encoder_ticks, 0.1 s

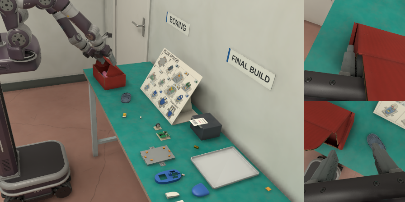R joints 6 -9 78 67 38 23 102, 501 -183 1012, 43 19 -88, 60 -79 12, 72. L joints -24 5 96 49 71 -23 138, 513 73 922, 68 10 -73, 17 -98 3, 7. Torso joints 782. Base. Camera 84 -1668 1698, 37 77 -52, 92 -40 6
2117,1950,2940,2815,2483,2304,3204,72,1771,2102,3141,2600,2850,1786,3621,7,782,0,0,2048

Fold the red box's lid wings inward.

2117,1938,2935,2808,2537,2321,3071,72,1775,2112,3130,2603,2859,1794,3614,4,781,0,0,2048
